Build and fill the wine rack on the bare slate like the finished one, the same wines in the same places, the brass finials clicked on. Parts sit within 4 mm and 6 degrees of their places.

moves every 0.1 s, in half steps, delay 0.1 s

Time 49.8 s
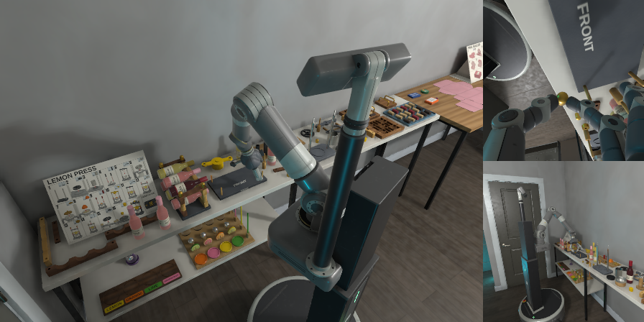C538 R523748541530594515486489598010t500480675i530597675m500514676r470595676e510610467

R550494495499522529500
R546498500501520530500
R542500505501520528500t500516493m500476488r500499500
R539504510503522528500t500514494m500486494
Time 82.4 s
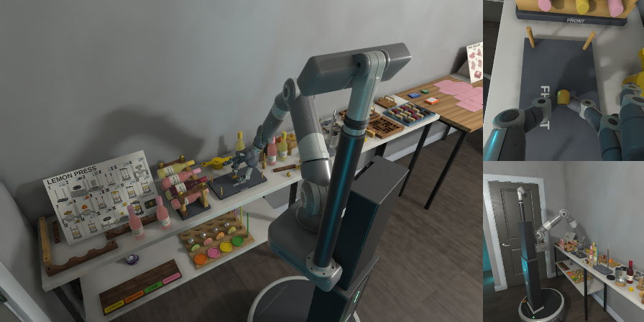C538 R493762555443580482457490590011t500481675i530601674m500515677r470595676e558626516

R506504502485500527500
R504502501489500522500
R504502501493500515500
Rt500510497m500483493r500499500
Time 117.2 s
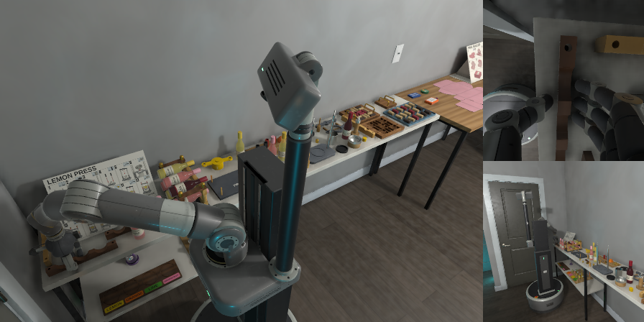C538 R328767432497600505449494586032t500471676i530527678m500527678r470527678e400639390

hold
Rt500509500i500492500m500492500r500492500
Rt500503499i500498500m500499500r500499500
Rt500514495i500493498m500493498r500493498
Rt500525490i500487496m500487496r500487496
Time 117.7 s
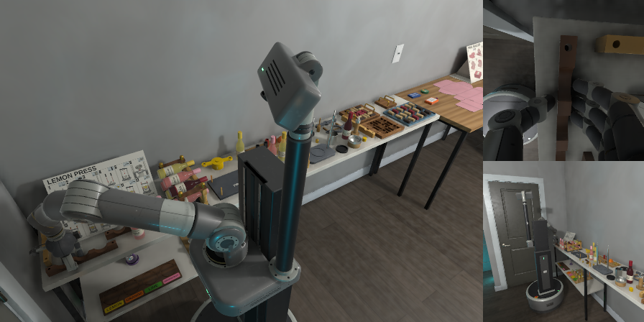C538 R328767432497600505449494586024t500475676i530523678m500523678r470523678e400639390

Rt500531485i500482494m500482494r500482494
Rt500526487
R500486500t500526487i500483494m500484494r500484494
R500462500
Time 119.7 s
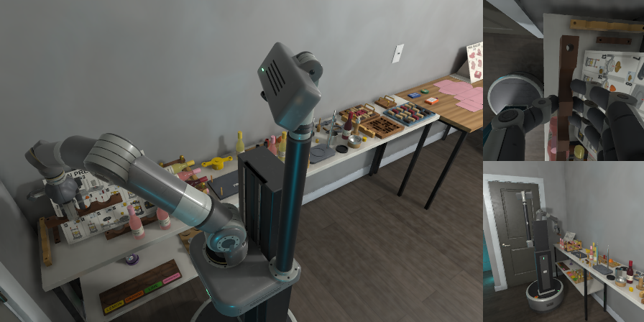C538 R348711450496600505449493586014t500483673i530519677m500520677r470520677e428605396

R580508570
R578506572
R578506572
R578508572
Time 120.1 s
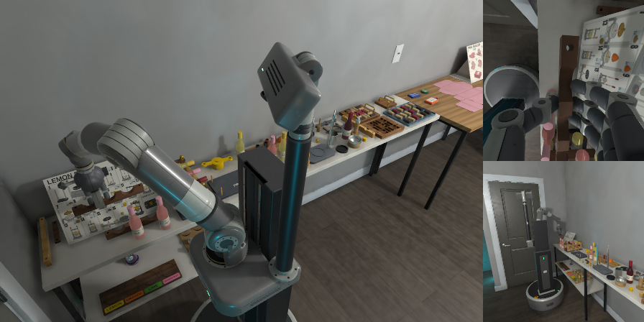C538 R363712463496600505449493586014t500483673i530519677m500520677r470520677e433601401

R580506570
R580506570
R578506572
R578508572
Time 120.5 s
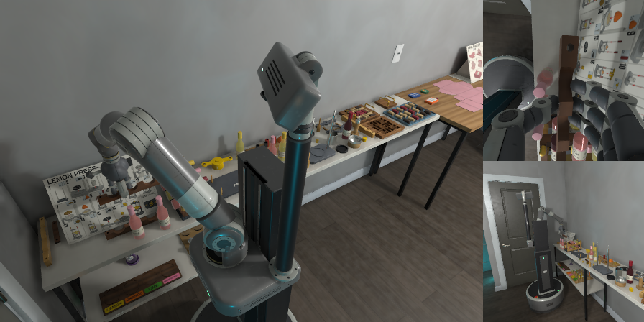C538 R381714479496600505449494586014t500483673i530519677m500520677r470520677e438598408

R578508570
R578506570e505500529
R578506572
R578508572
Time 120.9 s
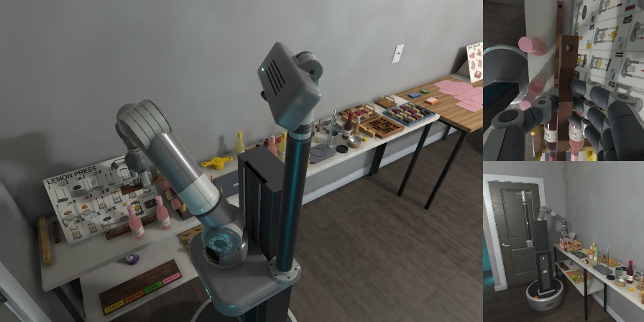C538 R398715495496600505449494586014t500483673i530519677m500520677r470520677e441597416

R580508572
R580506572
R578506570
R578508570
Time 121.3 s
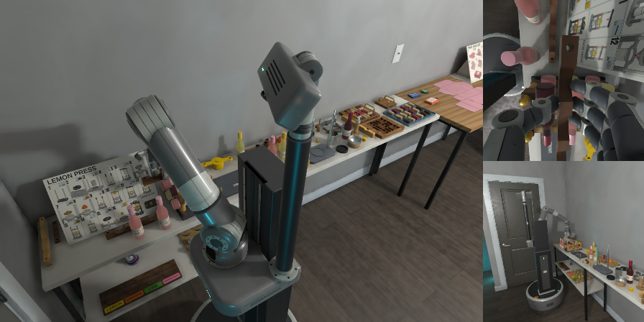C538 R418718513496600505449494586014t500483673i530519677m500520677r470520677e443599428

R578506572
R578506572
R578506572
R580508570
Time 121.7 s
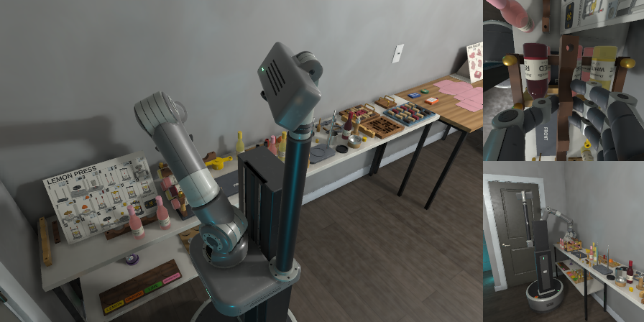C538 R433719526496600505449494586014t500483673i530519677m500520677r470520677e444602437

R580508570
R578508570
R578506572
R578506572
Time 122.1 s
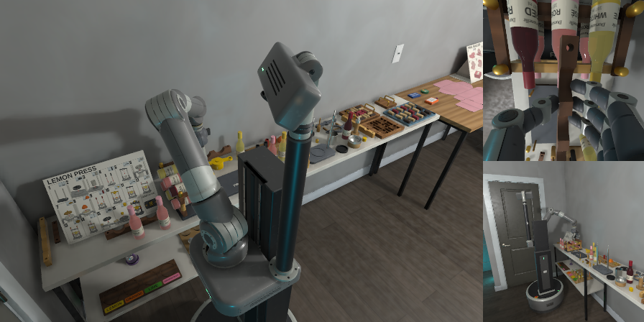C538 R453721544497600505449494586014t500483673i530519677m500520677r470520677e448609454

R578512570
R577520567
R567540560
R552566548
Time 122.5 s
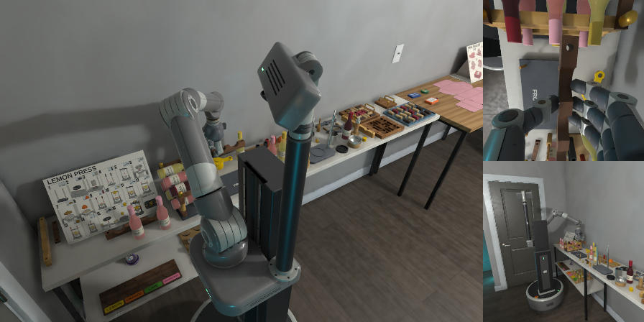C538 R470725560496600505449494586014t500483673i530519677m500520677r470520677e455618469

R534582532
R517584514504500499500e496542532
R504570501
R499548497
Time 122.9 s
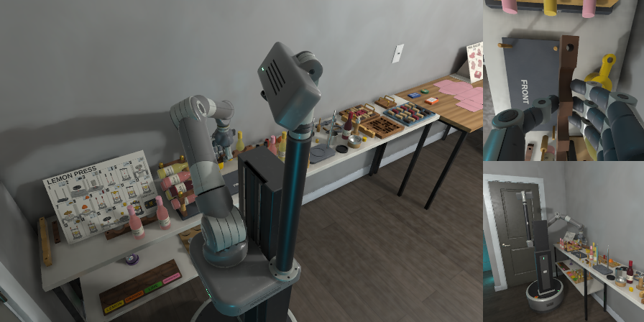C538 R477741566496600505449494586014t500483673i530519677m500520677r470520677e456627477

R498528499
R498512499
hold
Rt500525488m500484494
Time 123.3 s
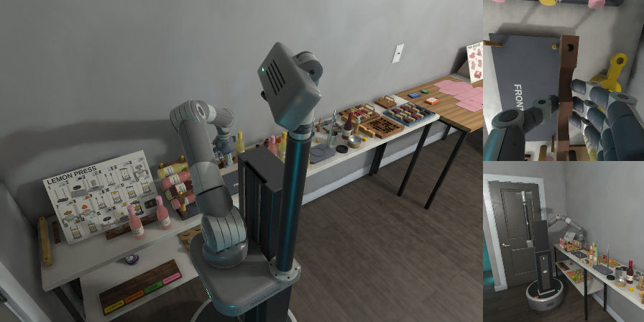C538 R477748565497600506449493586014t500483673i530519677m500519677r470520677e456630479

hold
R504500495502500501500
R507502484503500503500
R509502478505500504500
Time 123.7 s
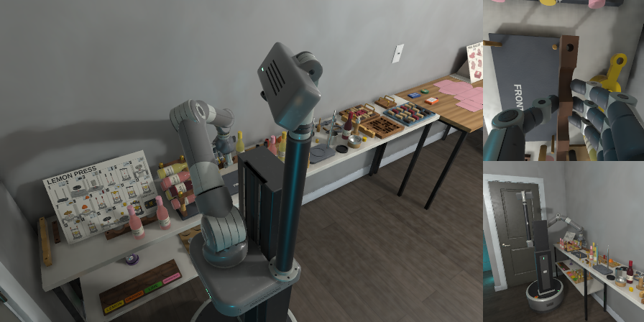C538 R477748565496600507449492586014t500483673i530519677m500519677r470519677e456629478

R511502480505500504500
R506504487
R502506494
R501510498
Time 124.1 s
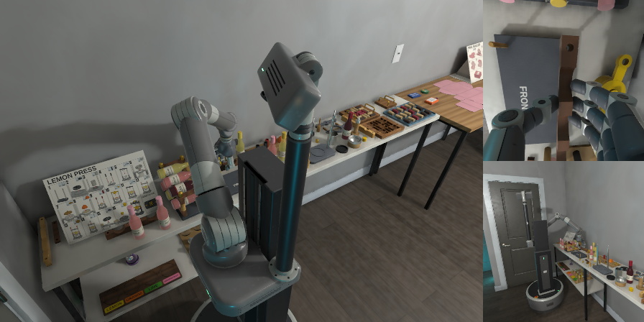C538 R479749561494599510450488586014t500483673i530519677m500519677r470519677e458625476

R500512500
R500512500
R500512500
R500510500
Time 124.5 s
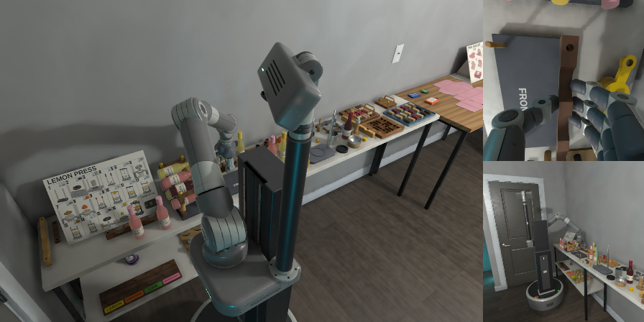C538 R479751561494599509450489586014t500483673i530519677m500519677r470519677e458626477

hold
hold
hold
R501514498
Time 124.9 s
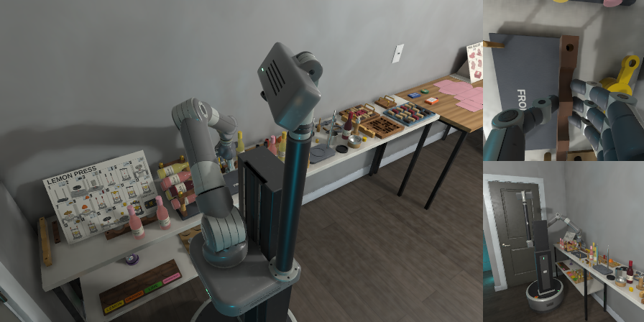C538 R479753561494599509450489586014t500483673i530519677m500519677r470519677e458627478

R500530500
R500536500
R500534500
R500526500
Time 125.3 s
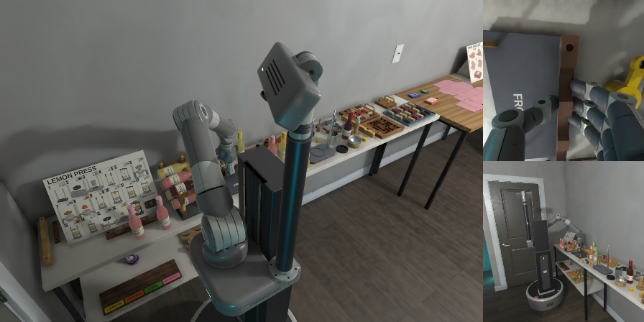C538 R479759561494599509450489586014t500483673i530519677m500519677r470519677e458630480

R501518498t500519492i500487495m500488496r500488496
R500508500t500507498i500495499m500496499r500496499
R500502500t500499500i500501500m500501500r500501500
Rt500498500i500502500m500502500r500502500
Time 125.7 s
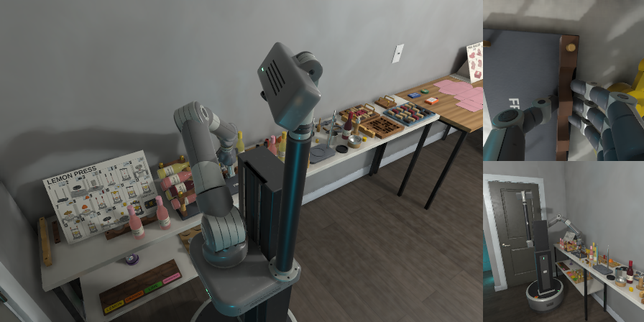C538 R479763561494599509450489586015t500482674i530520678m500520677r470520677e458632481

Rt500498500i500502500m500502500r500502500
hold
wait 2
R500494500
R500474500
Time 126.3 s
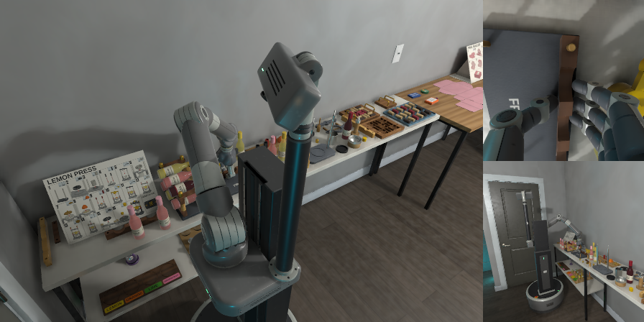C538 R479763561494599510450489586020t500479674i530522678m500522677r470522677e458632481

R501448498
R497426497
R489416494500498500500t500498500i500502500
R477414486500494500500t500496501m500501500r500502500
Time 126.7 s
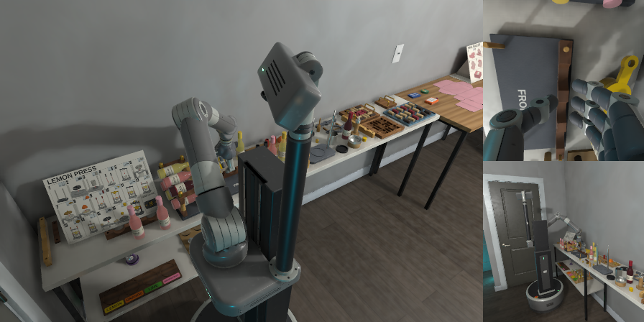C538 R478750561494599510450488586020t500479674i530522678m500522677r470522677e458626477

R462418475500490500500t500493501i500504500m500504500r500504500
R441432462500486500500t500494501
R425448452500482500500t500495501i500503500
R418462448500480500500m500502501
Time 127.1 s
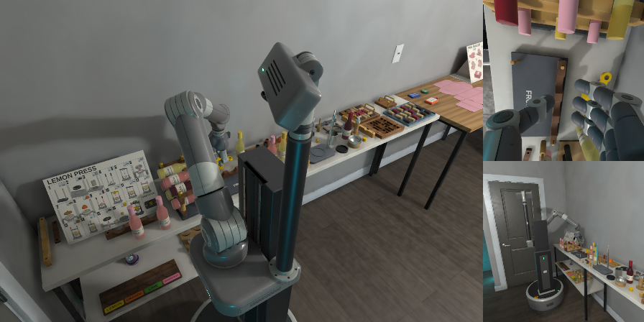C538 R468734554493599511442487581029t500473675i530526678m500526677r470526677e456615466

R414470447500478500500r500501501e476468446
R412472446499478502500
R411472444499478502500
R413472444500478500500
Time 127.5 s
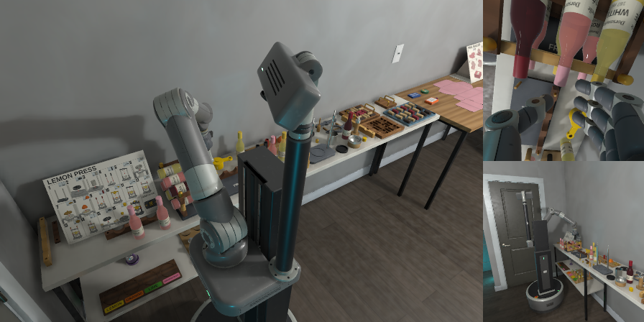C538 R449727542490599510430486570033t500471675i530527678m500527678r470527678e451607453

R411472444500478500500
R410472446499478502500
R412472446499478502500
R415472445499480502500
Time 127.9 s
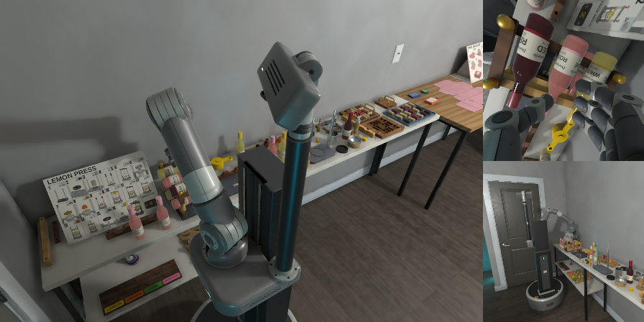C538 R427719529488599509418485555033t500471675i530527678m500527678r470527678e450600439

R411472444499480502500
R410472446500478500500
R412472446500478500500
R413476444499478502500
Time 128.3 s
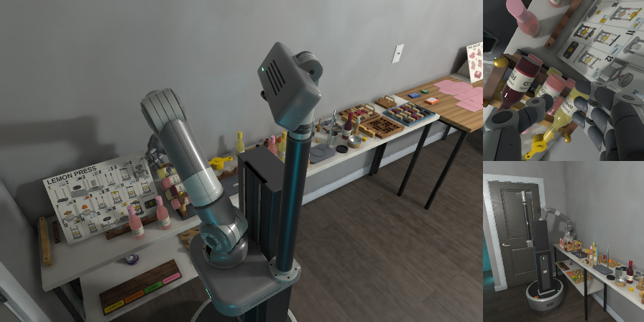C538 R409714518487599507411485543033t500471675i530527678m500527678r470527678e449598433

R411480444499478502500
R410484446499478502500
R409490443499478502500
R409496443499478502500
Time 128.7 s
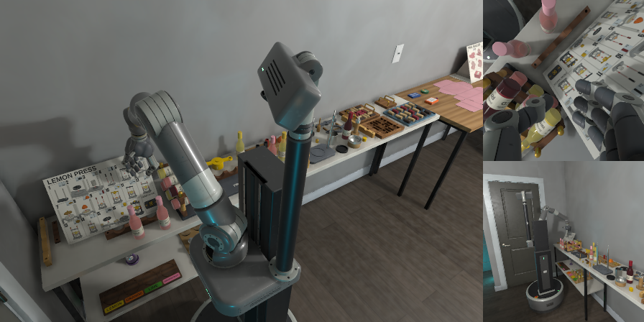C538 R389710506485599505405484527033t500471675i530527678m500527678r470527678e447597428

R409500443499478502500
R409506443499478502500
R409510443499476502500
R411516444499476502500
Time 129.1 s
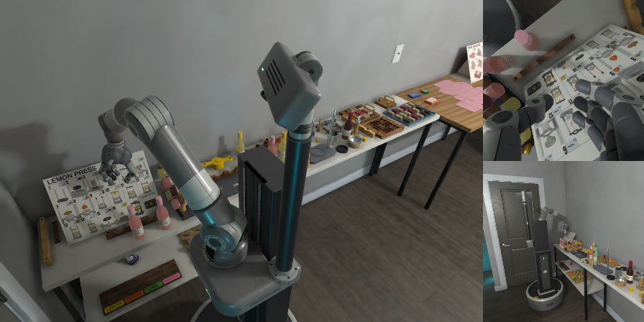C538 R369710493483599502402483511033t500471675i530527678m500527678r470527678e441599425

R410518446501478503500
R410520446501480503500
R411520444499478504500
R411518444499478504500
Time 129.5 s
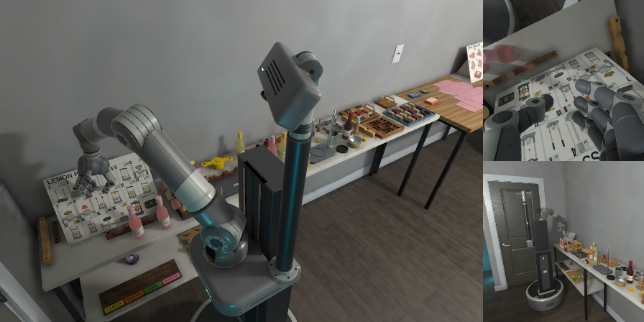C538 R349715481483598499402483494033t500471675i530527678m500527678r470527678e431605424

R411518444499478502500
R411520444499478502500
R410520446501478504500e451546490
R411518444501478504500
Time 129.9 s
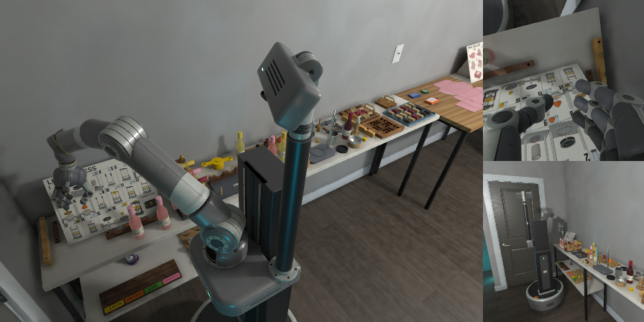C538 R329719468482598495404482477033t500471675i530527678m500527678r470527678e421613424

R411518444499478502500
R410520446499478502500
R412524448499478504500
R418538448499480504500
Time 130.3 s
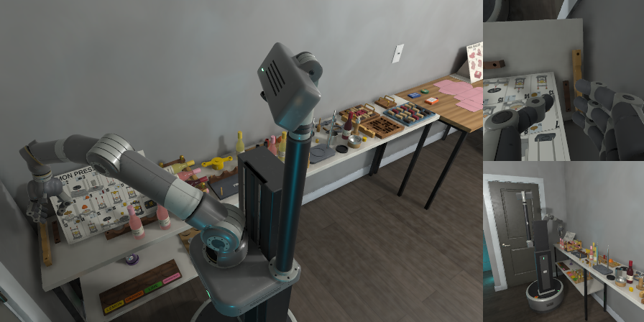C538 R309723456483598492410481461033t500471675i530527678m500527678r470527678e409627422

R427554453499482502500
R446578466499488502500
R466594481499492504500
R485592493
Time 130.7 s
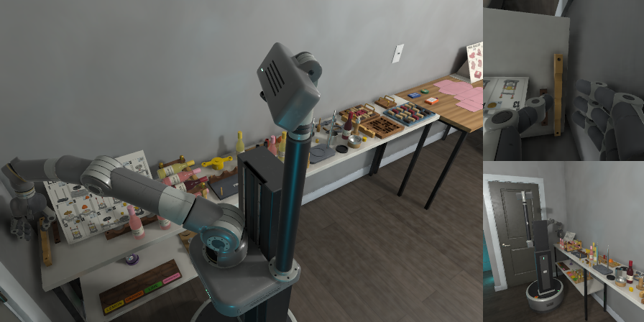C538 R295738447483598489415480451033t500471675i530527678m500527678r470527678e399646423

R496584499501500503500
R500564500
R500540500
R501518503
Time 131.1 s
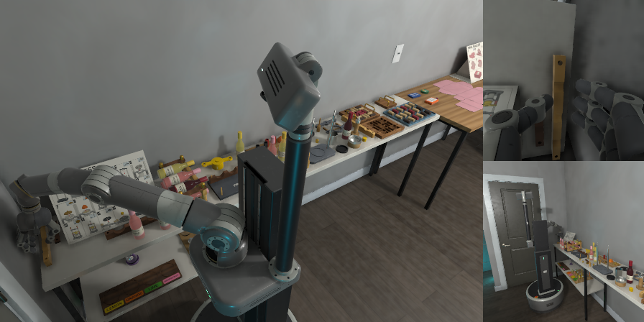C538 R293754446482598490416480450033t500471675i530527678m500527678r470527678e395657424

hold
hold
hold
R500514500
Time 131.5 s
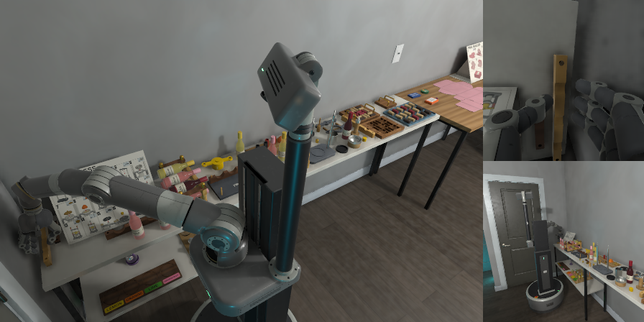C538 R294755446482598490416479450033t500471675i530527678m500527678r470527678e395657424

R500530500
R502540501
R502538501
R500530500
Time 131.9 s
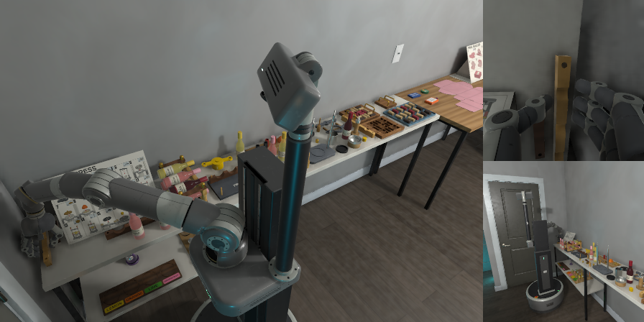C538 R294762446482598490416479450033t500471675i530527678m500527678r470527678e394660424

R500520500
R500510500
hold
hold
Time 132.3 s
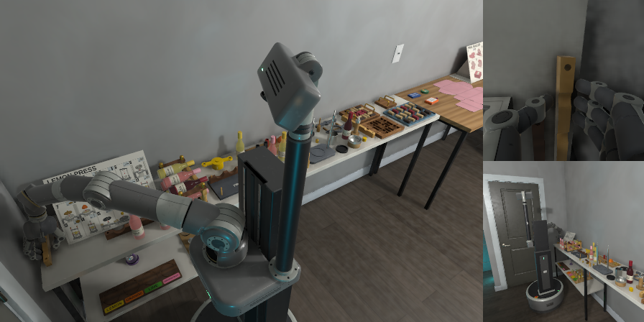C538 R294766446482598490416479450033t500471675i530527678m500527678r470527678e394663424

Rt500507501i500492501m500491500r500491500
Rt500511501i500489501m500488500r500488500
Rt500503499i500499499m500498499r500497499
Rt500515495i500492497m500492497r500492497
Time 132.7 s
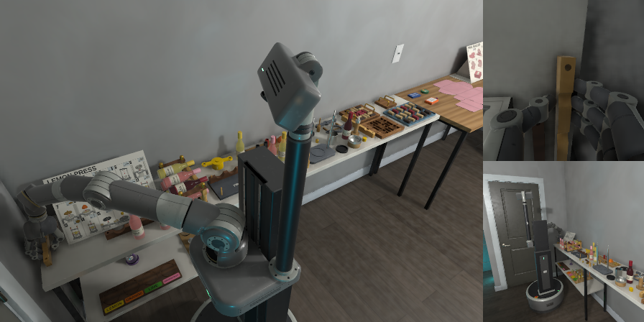C538 R294766446482598490416479450018t500478676i530520679m500519679r470519679e394663424

Rt500522490i500489495m500488495r500488495
Rt500528486i500484495m500483494r500483494
R500484500t500529485i500484494m500483494r500483494
R500458500t500528486
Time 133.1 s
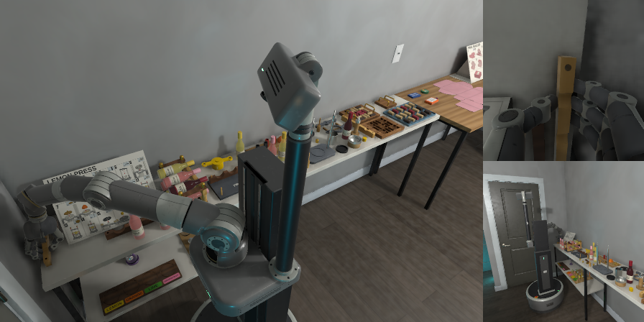C538 R294766446482598490416479450014t500481675i530518677m500518677r470518677e394663424

R500432500i500485495m500484494
R503418499i500486495
R500410500
R500408500t500527487m500485494r500485494
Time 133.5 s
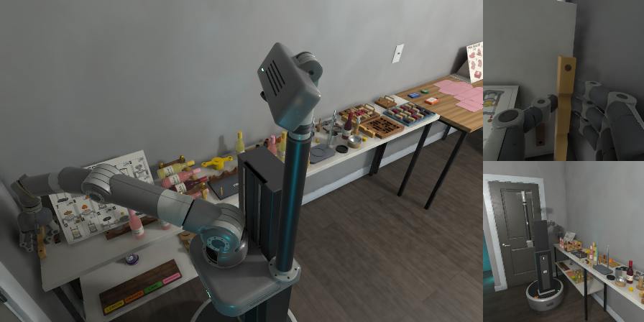C538 R294750446482598490416479450014t500481675i530518677m500518677r470517677e396655424

R500410500
R500412500
R500410500
R500410500
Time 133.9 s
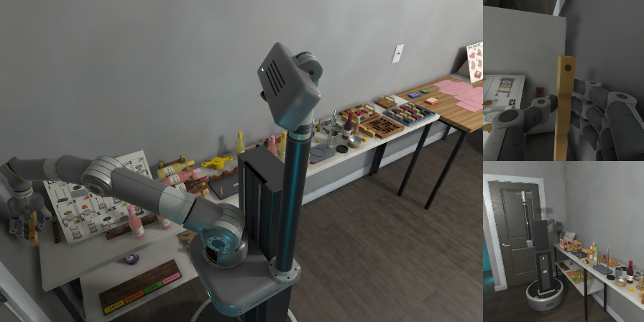C538 R294728446482598490416479450014t500481675i530518677m500518677r470518677e399645423

R500410500t500526488m500485495
R500412500
R500412500
R501410498
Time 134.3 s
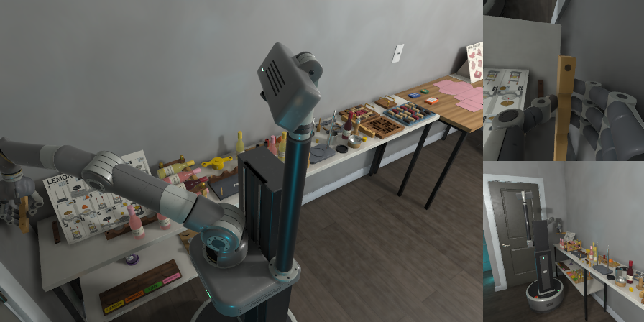C538 R294708446482598490416479450014t500480675i530518677m500518677r470517677e400642423

R510412501498502499500
R525414508498504499500t500525488r500486495
R539428517501508498500
R549456518503512499500
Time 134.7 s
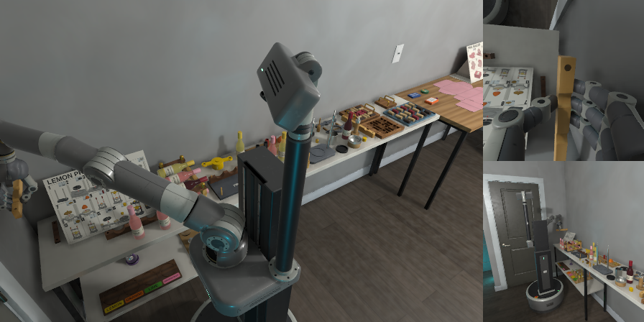C538 R299690448482598490414479453014t500480675i530518677m500518677r470518678e404636424

R555480518501512498500
R563488520501512498500e552420475
R575498527501516498500e559420473
R586506528501520498500
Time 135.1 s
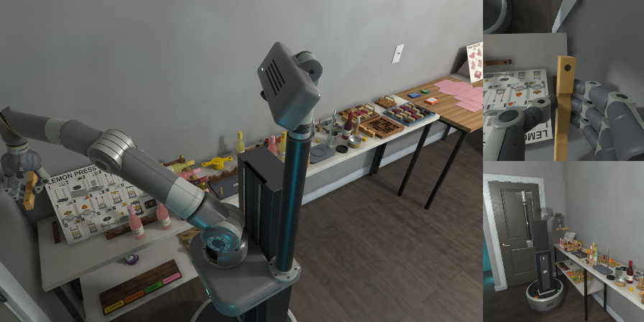C538 R310687452482598492410480461014t500480675i530518677m500518678r470518678e412622420

R595510531501522498500
R600510535503522497500
R603510533501522496500
R605510534501522496500
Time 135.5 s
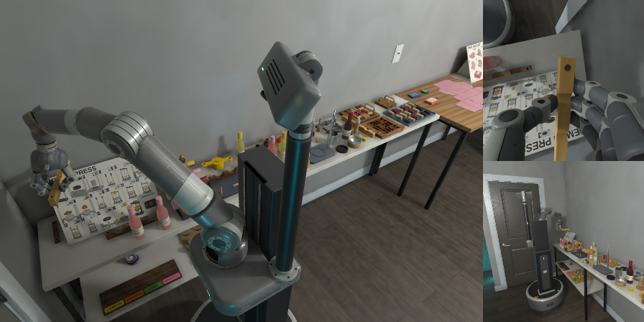C538 R331690459481598495405481476014t500480675i530518677m500518678r470518678e428606416

R604512536501522496500
R602512535501522496500
R600510535499522496500t500524489i500487495m500486494
R601510537499524496500
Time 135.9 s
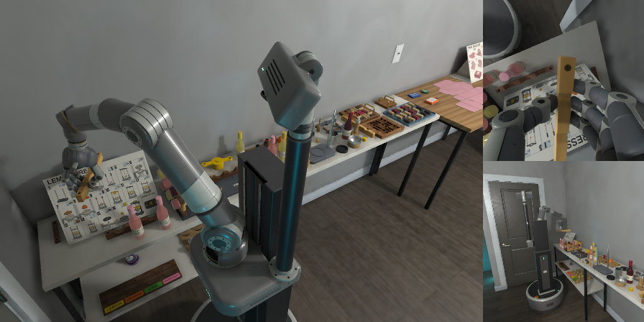C538 R354692467482598499402482493014t500480675i530518677m500518678r470518678e442596414

R601510537501524496500
R602510535501522496500
R601510537501522496500
R598512540499522496500
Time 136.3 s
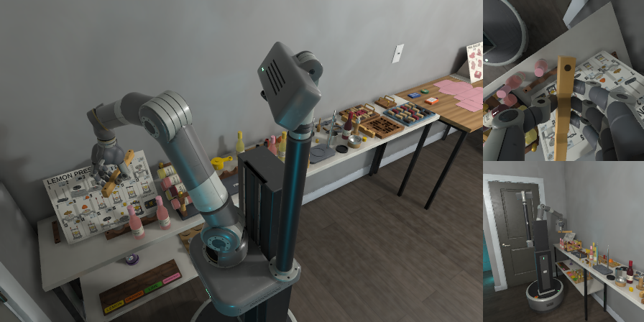C538 R380695476484599502402484513014t500480675i530518677m500518677r470517678e459590413

R598512542499522496500
R598512547501524496500
R596510548501524496500
R595510552499522496500
